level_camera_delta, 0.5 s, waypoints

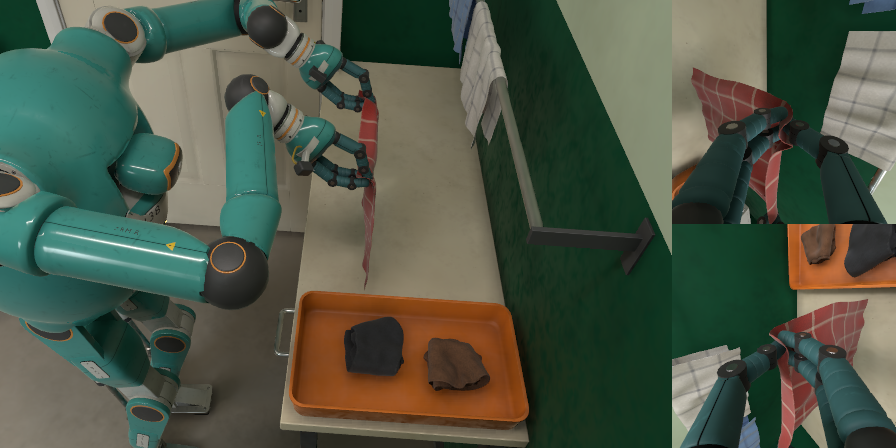R 74 657 742, 80 60 -5, -60 80 3, 0, tips 0 -5 146, 12 2 146, -12 1 147. L 88 647 954, 81 58 -5, 58 -81 -3, 0, tips 0 4 146, 12 -4 146, -12 -2 147. Base. Camera 1760, 3 72 69, 100 -4 0

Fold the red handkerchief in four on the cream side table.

R500522530500500503500t500524486i500483491m500482490 L501522530501500503500t500476486i500517491m500519490 B500500500
